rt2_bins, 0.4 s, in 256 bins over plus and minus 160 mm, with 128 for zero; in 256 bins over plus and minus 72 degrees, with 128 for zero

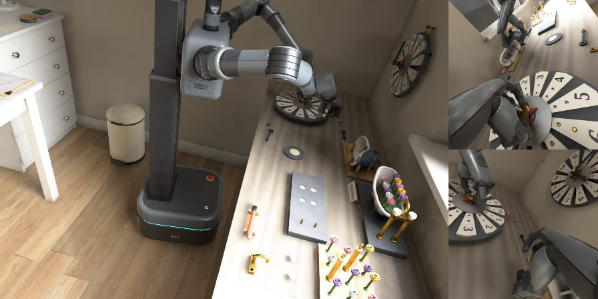R 594 -83 878, 1 0 -100, 82 57 0, 21, tips 17 20 108, 26 72 109, 6 44 75, -13 40 67. L 556 178 825, 1 0 -100, -52 85 -1, 11, tips 18 -27 107, 26 -64 108, 6 -45 63, -14 -43 56. Base. Camera 118 -1282 1530, 5 80 -60, 99 5 15

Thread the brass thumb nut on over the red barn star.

0 128 128 128 128 128 128 198 128 128 128 128 128 128 128 128 128 128 128 128 128 127 129 128 128 76 255 128 128 128 128 128 128 128 128 128 128 128 128 128 128 128
